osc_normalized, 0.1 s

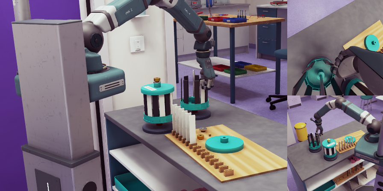R 695 -19 159, 16 58 -80, -21 -77 -60, 0, tips 17 48 121, 22 56 98, 4 59 103. Base. Camera -899 -1119 628, 71 65 -25, 66 -75 -6

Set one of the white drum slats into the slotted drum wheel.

[-0.039, 0.018, -0.002, 0.000, 0.000, -0.200, 1.00, 0.000, 0.000, 0.000, 0.000, 0.000, 0.000, 0.000, 0.000, 0.000, 0.000, 0.000, 0.000]
